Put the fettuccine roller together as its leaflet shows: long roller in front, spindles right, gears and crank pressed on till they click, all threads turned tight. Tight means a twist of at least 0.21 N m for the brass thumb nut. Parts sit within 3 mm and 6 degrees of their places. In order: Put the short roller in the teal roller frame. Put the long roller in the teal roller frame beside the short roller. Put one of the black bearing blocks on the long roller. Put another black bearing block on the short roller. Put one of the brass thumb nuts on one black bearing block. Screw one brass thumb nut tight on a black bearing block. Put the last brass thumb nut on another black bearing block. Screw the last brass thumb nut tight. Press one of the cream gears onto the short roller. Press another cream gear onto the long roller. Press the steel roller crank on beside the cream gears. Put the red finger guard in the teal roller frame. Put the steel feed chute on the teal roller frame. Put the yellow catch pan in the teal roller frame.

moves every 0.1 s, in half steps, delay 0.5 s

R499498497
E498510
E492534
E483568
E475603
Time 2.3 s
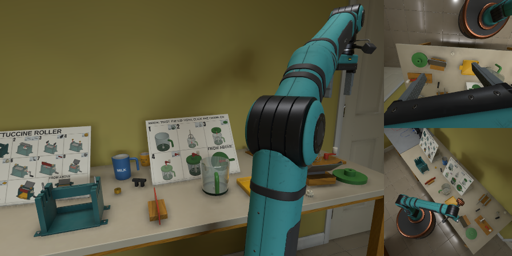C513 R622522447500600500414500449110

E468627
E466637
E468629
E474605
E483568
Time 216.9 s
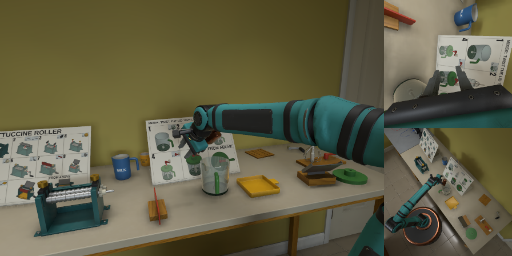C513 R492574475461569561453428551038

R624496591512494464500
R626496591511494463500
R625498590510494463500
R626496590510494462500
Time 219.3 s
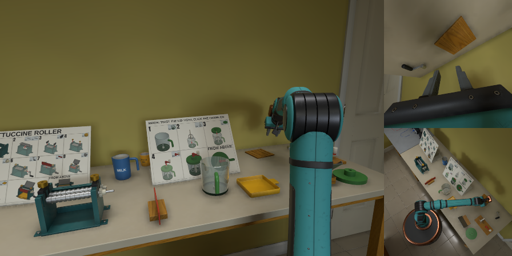C513 R611586563504575566402491515038

R578532554487494495500
R564524542490494495500
R547516530
R530510520
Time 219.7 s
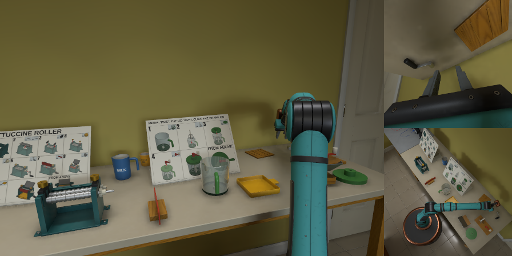C513 R631595578503582557401496511038

hold
R506500504500500500500
hold
hold
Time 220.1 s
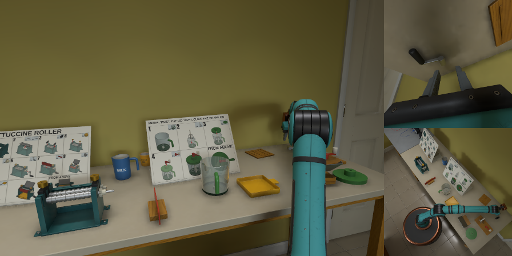C513 R643601587503586551400499507038

hold
hold
hold
hold
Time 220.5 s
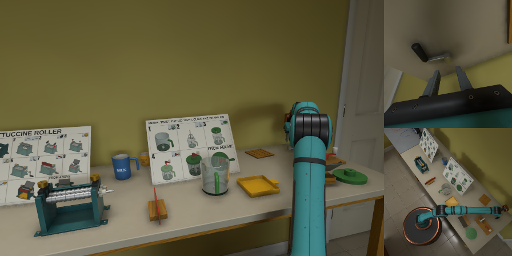C513 R647603590503586550400500506038

hold
R498494496
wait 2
R496514502
R494532506
R495544512
R497544512
R497538512
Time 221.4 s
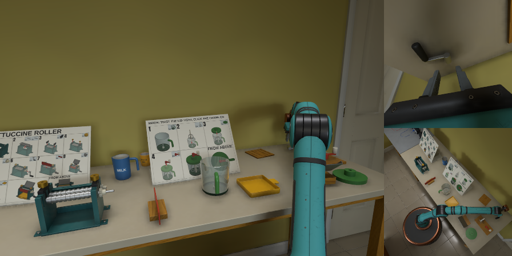C513 R647602590503586550400500506038

R499536512
R499528510
R500520508
hold
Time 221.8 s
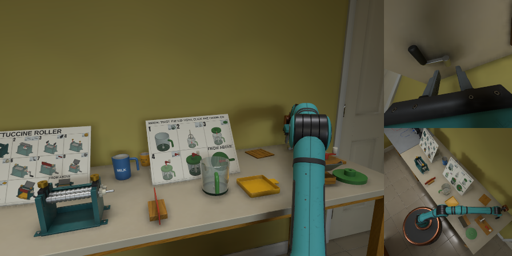C513 R647608592503586550400500506038

hold
hold
R500496498500500500462
hold
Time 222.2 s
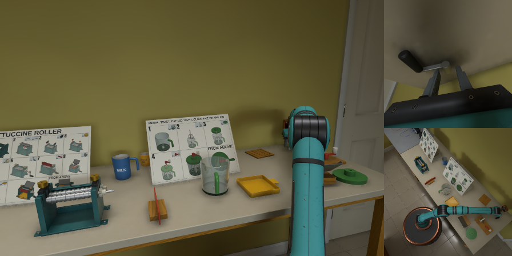C513 R646614594503587550400500506038

hold
hold
R500494496
R498480496
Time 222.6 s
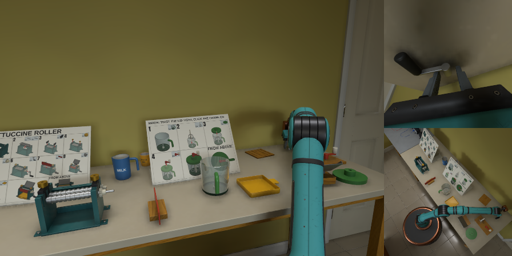C513 R647615594503587550400500506038

R498466496
R498454498
R500454498
R500466498
hold
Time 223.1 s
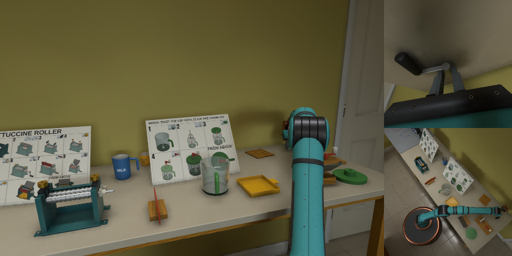C513 R647615594503587550400500506019

hold
hold
hold
R479486481502496496500
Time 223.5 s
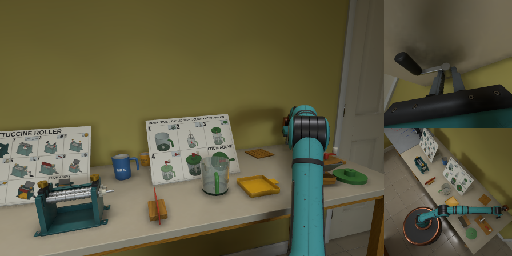C513 R646608594503587550400500506019

R454476465505492492500
R424460440511488487500
R407450426513484483500
R398448419516482484500
R391446417516482482500
R392448418516482482500
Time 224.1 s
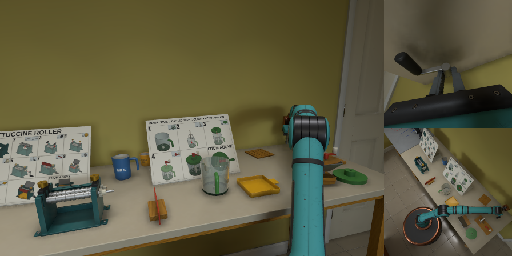C513 R646608594503587550400500506019

R390446415515482483500
R391446415515482483500
R389446416516482483500
R391446415516482484500
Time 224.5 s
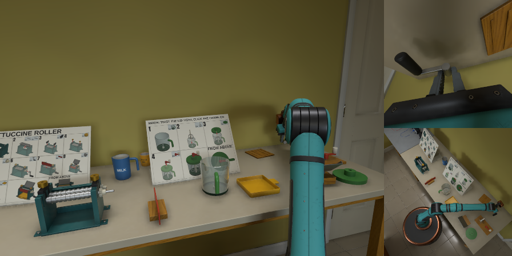C513 R630600582506582557401510497019

R390448417514482484500
R390448416515480484500
R389450416513480484500
R387456414512476482500
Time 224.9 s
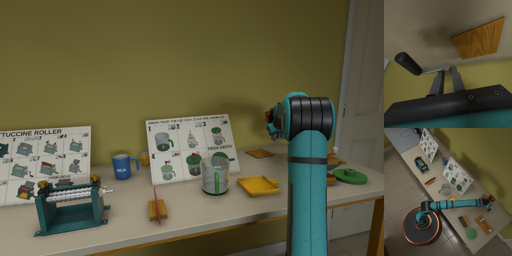C513 R614592570508576564403519489019

R385462410510474482500
R384470411506472483500
R383476409505468483500
R381482409502466482500
